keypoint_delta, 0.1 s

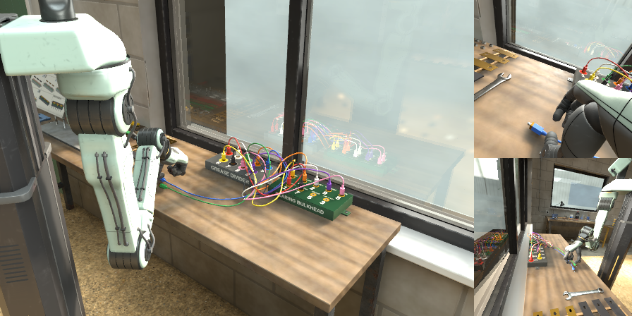R -254 713 1327, -26 94 22, 66 0 75, 11, tips 22 35 129, 23 78 131, 8 52 89, -14 49 80. Base. Camera 742, 0 44 90, 100 0 0

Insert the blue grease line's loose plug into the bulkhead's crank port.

R496503504501500504495500498t500500500i500500500m500500500r500500499 B500500500
